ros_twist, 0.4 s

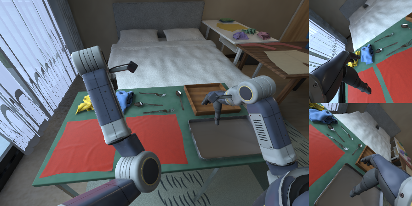R 439 -331 984, 2 0 -100, 100 0 2, 96, tips 15 -12 123, 21 106 124, 4 106 125, -13 107 122, -28 104 102. L 538 68 1058, 2 0 -100, -100 0 -2, 96, tips 15 12 123, 21 -106 124, 4 -106 125, -13 -107 122, -28 -104 102. Base. Head -11 44. Camera 73 -11 1422, 72 -14 -68, -19 -98 0

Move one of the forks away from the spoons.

right_twist: {linear: {x: 0.024, y: 0.003, z: -0.012}, angular: {x: 0.00, y: 0.03, z: 0.00}}
right_gripper: {position: 0.096}
right_thumb: {thumb_x: 0.000, thumb_y: 0.000, thumb_z: 0.000}
right_index: {index_x: 0.000, index_y: 0.000, index_z: 0.000}
right_middle: {middle_x: 0.000, middle_y: 0.000, middle_z: 0.000}
right_ring: {ring_x: 0.000, ring_y: 0.000, ring_z: 0.000}
right_little: {little_x: 0.000, little_y: 0.000, little_z: 0.000}
left_twist: {linear: {x: 0.026, y: 0.003, z: -0.016}, angular: {x: 0.00, y: 0.03, z: 0.00}}
left_gripper: {position: 0.096}
left_thumb: {thumb_x: 0.000, thumb_y: 0.000, thumb_z: 0.000}
left_index: {index_x: 0.000, index_y: 0.000, index_z: 0.000}
left_middle: {middle_x: 0.000, middle_y: 0.000, middle_z: 0.000}
left_ring: {ring_x: 0.000, ring_y: 0.000, ring_z: 0.000}
left_little: {little_x: 0.000, little_y: 0.000, little_z: 0.000}
cmd_vel: {linear: {x: 0.188, y: -0.037}, angular: {z: -0.200}}
head: {pan: 0.00, tilt: 0.00}
